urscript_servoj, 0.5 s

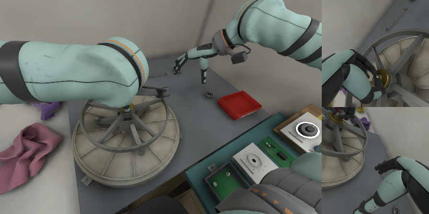R joints -41 106 71 118 132 -71 19, 430 -322 194, 0 -1 -100, 82 57 0, 81, tips 13 -10 103, 20 89 104, 5 90 105. L joints 116 27 -71 110 108 -116 137, 423 -97 152, -1 -1 -100, -99 15 1, 3, tips 14 -27 89, 15 -49 92, 5 -36 57. Torso joints 171. Base. Head -30 38. Camera 182 -44 432, 53 -39 -75, -48 -87 11
servoj([-0.7086, 1.8547, 1.2383, 2.0540, 2.2983, -1.2353, 0.3385]) # right
rq_move(0) # right
set_thumb([0.013, -0.010, 0.103]) # right
set_index([0.020, 0.089, 0.104]) # right
set_middle([0.005, 0.090, 0.105]) # right
servoj([2.0234, 0.4675, -1.2383, 1.9133, 1.8777, -2.0177, 2.3918]) # left
rq_move(246) # left
set_thumb([0.014, -0.027, 0.089]) # left
set_index([0.015, -0.049, 0.092]) # left
set_middle([0.005, -0.036, 0.057]) # left
set_torso([0.171])
set_base([0.000, 0.000, 0.0000])
set_head([-0.5169, 0.6658])

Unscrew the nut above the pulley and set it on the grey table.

servoj([-0.7092, 1.8597, 1.2362, 2.0535, 2.2956, -1.2312, 0.3402]) # right
servoj([1.9377, 0.4813, -1.1709, 1.9492, 1.8041, -2.0056, 2.2374]) # left
rq_move(225) # left
set_thumb([0.013, -0.023, 0.090]) # left
set_index([0.014, -0.055, 0.092]) # left
set_head([-0.5188, 0.6652])
